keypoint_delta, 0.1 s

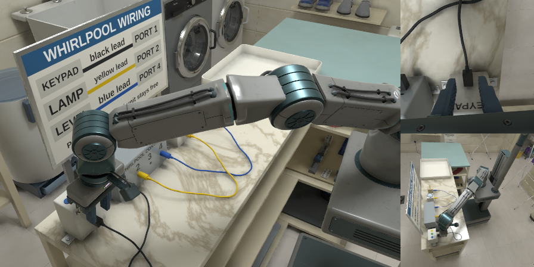R -217 583 504, -17 98 11, -51 1 -86, 31. Base. Camera 665, 0 60 80, 100 0 0

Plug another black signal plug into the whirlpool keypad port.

R522458486510500516492501485 B500500500
